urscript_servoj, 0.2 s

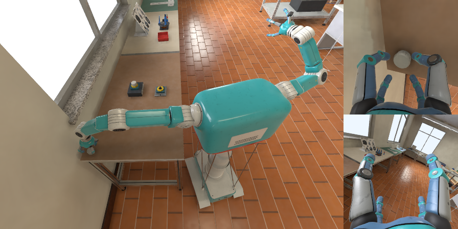R joints 25 76 34 129 -121 75 -31, 438 -443 499, 100 0 -7, -3 -92 -39, 126, tips 0 -73 123, 72 0 123, 0 72 123, -72 0 123. L joints 19 108 -80 57 -39 41 -115, 169 883 55, 6 29 -95, 53 -82 -22, 63, tips 0 39 123, 38 0 123, 0 -38 123, -38 0 123. Torso joints 424. Base. Camera -437 425 957, 62 -11 -78, -25 -97 -6
servoj([0.4424, 1.3267, 0.5888, 2.2448, -2.1185, 1.3108, -0.5458]) # right
rq_move(0) # right
set_thumb([0.000, -0.073, 0.123]) # right
set_index([0.072, 0.000, 0.123]) # right
set_middle([0.000, 0.072, 0.123]) # right
set_ring([-0.072, 0.000, 0.123]) # right
servoj([0.3402, 1.8810, -1.3943, 0.9922, -0.6814, 0.7100, -2.0143]) # left
rq_move(127) # left
set_thumb([0.000, 0.039, 0.123]) # left
set_index([0.038, 0.000, 0.123]) # left
set_middle([0.000, -0.038, 0.123]) # left
set_ring([-0.038, 0.000, 0.123]) # left
set_torso([0.424])
set_base([0.000, 0.000, 0.0000])

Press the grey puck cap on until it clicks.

servoj([0.3275, 1.8279, -1.3972, 0.9488, -0.6741, 0.6892, -2.0217]) # left
rq_move(126) # left
set_ring([-0.038, 0.000, 0.122]) # left
set_base([0.000, 0.000, -0.0003])
